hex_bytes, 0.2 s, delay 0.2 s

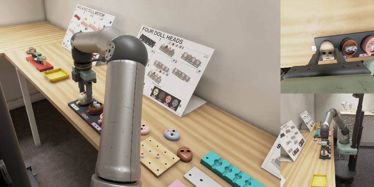R -202 503 808, 0 100 0, 65 0 -76, 49. Base. Camera 558, 3 52 86, 100 -5 0

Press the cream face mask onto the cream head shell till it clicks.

80380B81B800800800A4F800800800
